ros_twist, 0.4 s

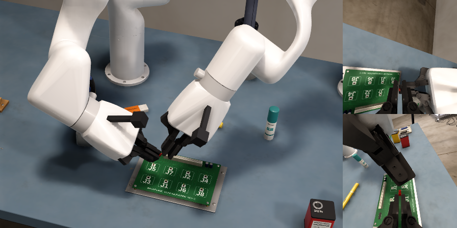R 480 -226 113, -1 81 -58, 95 -17 -26, 4. L 497 -173 156, 29 -49 -82, -1 -86 51, 7. Camera 1351 -144 996, -75 -3 -66, -8 100 4

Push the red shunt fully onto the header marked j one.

right_twist: {linear: {x: 0.000, y: -0.001, z: 0.000}, angular: {x: 0.00, y: 0.00, z: 0.00}}
right_gripper: {position: 0.000}
left_twist: {linear: {x: -0.006, y: -0.013, z: -0.021}, angular: {x: 0.00, y: 0.00, z: 0.00}}
left_gripper: {position: 0.009}
